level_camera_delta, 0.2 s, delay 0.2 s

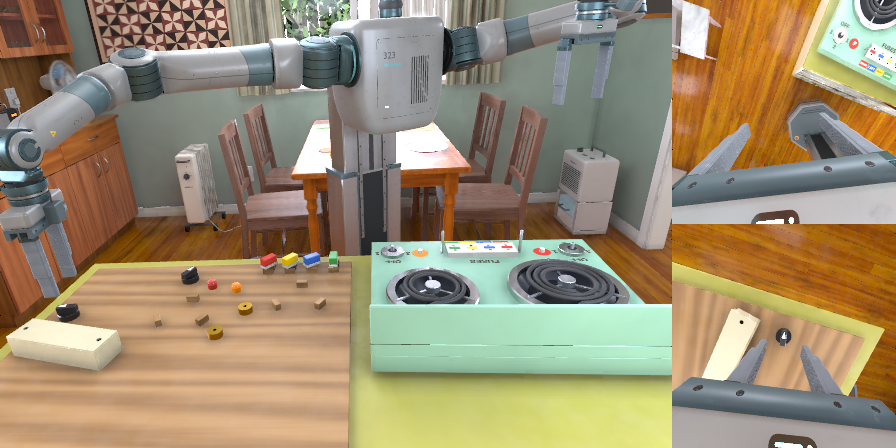R -559 415 743, 1 100 1, -10 -1 99, 64. L 572 177 1094, 0 100 0, -89 0 -46, 128. Base. Camera 507, -2 40 92, 100 5 0

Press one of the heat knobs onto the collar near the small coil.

R494521498500500501500 L500500500 B500500500
